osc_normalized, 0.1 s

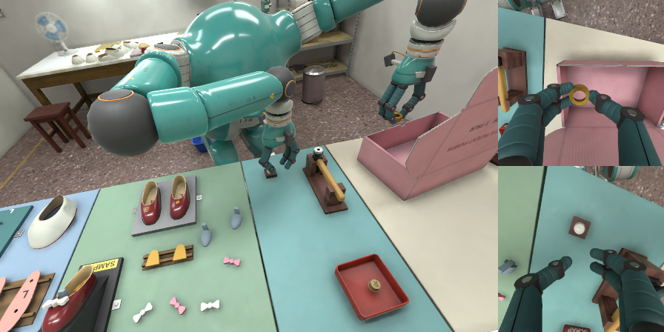R 366 -83 68, 0 -1 -100, 0 100 -1, 26, tips 0 -22 145, 12 21 147, -12 21 147. L 487 209 166, 1 0 -100, 26 97 0, 19, tips 0 18 145, 12 -19 146, -12 -18 146. Base. Camera 727 -362 507, -65 33 -69, 54 84 -10

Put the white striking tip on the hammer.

[-0.020, -0.003, -0.010, 0.000, 0.000, 0.000, 0.58, 0.000, 0.000, 0.000, 0.000, 0.000, 0.000, 0.000, 0.000, 0.000, 0.000, 0.000, 0.000, 0.000, 0.000, 0.000, 0.94, 0.000, 0.000, 0.000, 0.000, 0.000, 0.000, 0.000, 0.000, 0.000, 0.000, 0.000, 0.000]
